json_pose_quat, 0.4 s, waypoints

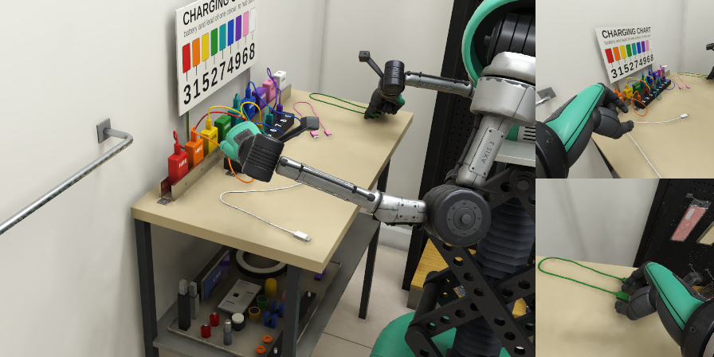R 392 -346 15, 45 -12 -89, -26 -97 0, 14, tips 15 26 124, 15 67 126, 7 44 74, -10 40 66, -21 39 60. L 456 304 163, 7 -62 -78, -79 45 -42, 8, tips 15 -31 125, 15 -64 125, 6 -44 74, -10 -40 66, -21 -39 60. Base. Camera 13 1311 744, 33 -80 -50, -91 -40 4
{"right": {"position": [0.392, -0.346, 0.015], "rotation": [0.032, 0.963, -0.125, 0.237], "gripper": 0.014, "thumb": [0.015, 0.026, 0.124], "index": [0.015, 0.067, 0.126], "middle": [0.007, 0.044, 0.074], "ring": [-0.010, 0.040, 0.066], "little": [-0.021, 0.039, 0.060]}, "left": {"position": [0.456, 0.304, 0.163], "rotation": [0.116, 0.426, -0.842, 0.308], "gripper": 0.008, "thumb": [0.015, -0.031, 0.125], "index": [0.015, -0.064, 0.125], "middle": [0.006, -0.044, 0.074], "ring": [-0.010, -0.040, 0.066], "little": [-0.021, -0.039, 0.060]}, "base": [0.000, 0.000, 0.000]}

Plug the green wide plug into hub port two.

{"right": {"position": [0.392, -0.346, 0.013], "gripper": 0.009, "thumb": [0.015, 0.030, 0.124], "index": [0.015, 0.063, 0.126]}, "left": {"index": [0.015, -0.063, 0.126]}}
